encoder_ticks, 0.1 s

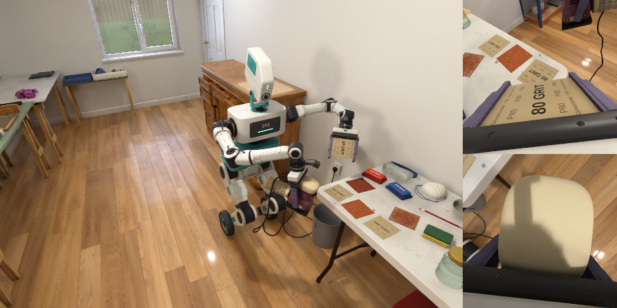R joints 88 14 -69 65 -103 99 15, 592 -71 829, 13 9 -99, 55 -83 -1, 98. L joints 131 91 -119 119 -69 52 -19, 475 283 888, 54 -54 -64, -70 -71 1, 111. Torso joints 174. Base. Camera 1350 -732 1669, -79 33 -52, 41 91 -4
3051,2207,1268,2786,878,3177,2217,98,3536,3079,690,3407,1259,2639,1830,111,174,0,0,2048

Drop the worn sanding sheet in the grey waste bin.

3055,2207,1275,2774,886,3183,2224,88,3536,3108,695,3416,1255,2658,1817,100,174,0,0,2048
